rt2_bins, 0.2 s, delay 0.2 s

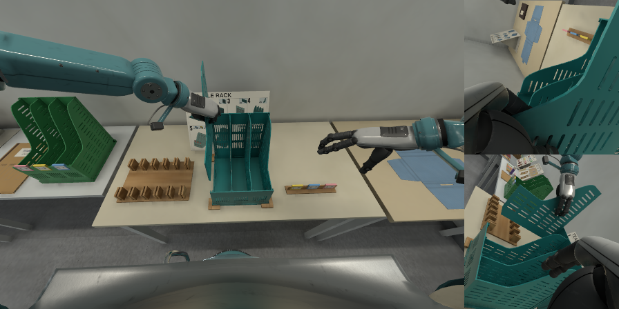R 348 -309 340, 10 15 -98, 48 86 18, 96, tips 15 -12 123, 21 106 124, 4 106 125. L 532 63 333, 50 2 -86, 1 100 2, 0, tips 15 -39 124, 21 -52 125, 4 -52 125. Base. Camera 119 -3 680, 60 -2 -80, -4 -100 0

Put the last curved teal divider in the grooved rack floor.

0 128 128 128 128 128 128 0 128 128 128 128 128 128 128 128 128 128 128 113 128 128 128 255 128 128 128 128 128 128 128 128 128 128 128 128
